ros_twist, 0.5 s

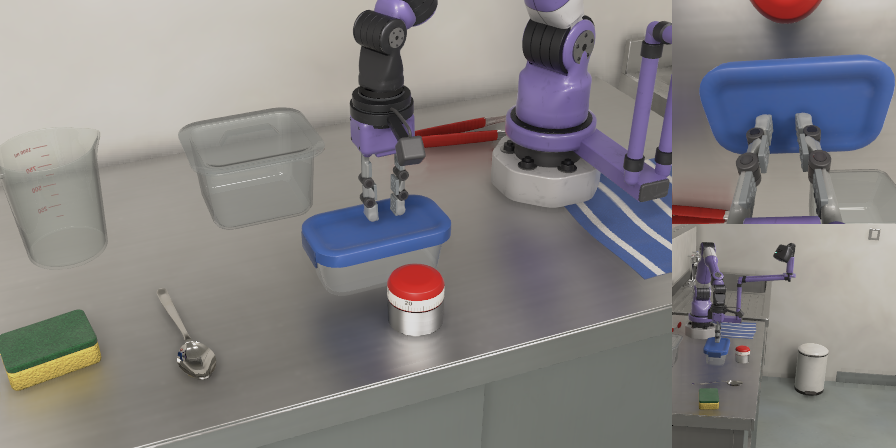R 289 116 91, -1 0 -100, 100 1 -1, 20. Camera 606 927 607, -26 -81 -53, -94 33 -4

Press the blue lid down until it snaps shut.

twist: {linear: {x: 0.009, y: 0.000, z: -0.037}, angular: {x: -0.01, y: -0.01, z: 0.00}}
gripper: {position: 0.020}
